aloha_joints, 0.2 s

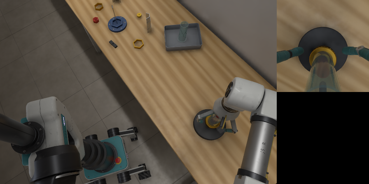R joints 103 28 -93 78 -84 91 121, 612 -64 88, 0 0 -100, -32 95 0, 86, tips 0 -50 200, 43 25 200, -43 25 200. Torso joints 263. Base. Camera 338 -185 881, 1 40 -92, 96 -28 -11
[1.804, 0.492, -1.625, 1.369, -1.473, 1.594, 2.118, 0.49, 0.000, -0.050, 0.200, 0.043, 0.025, 0.200, -0.043, 0.025, 0.200, 0.263, 0.000, 0.000, 0.000]

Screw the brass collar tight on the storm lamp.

[1.879, 0.481, -1.589, 1.337, -1.423, 1.680, 2.105, 0.50, 0.000, -0.050, 0.200, 0.044, 0.025, 0.200, -0.044, 0.025, 0.200, 0.263, 0.000, 0.000, 0.000]
